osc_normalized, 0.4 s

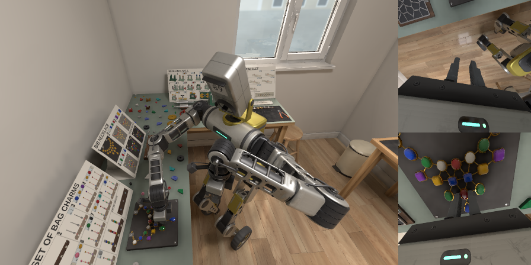R 479 24 35, 1 0 -100, -57 -82 -1, 17. L 339 212 319, 0 -1 -100, -87 -49 0, 24. Base. Camera 601 447 877, -49 -61 -63, -78 63 -1

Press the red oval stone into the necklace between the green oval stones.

[0.001, 0.003, 0.029, 0.000, 0.000, 0.000, 0.87, 0.000, 0.000, 0.000, 0.000, 0.000, 0.000, 0.56, -0.001, -0.002, -0.001]
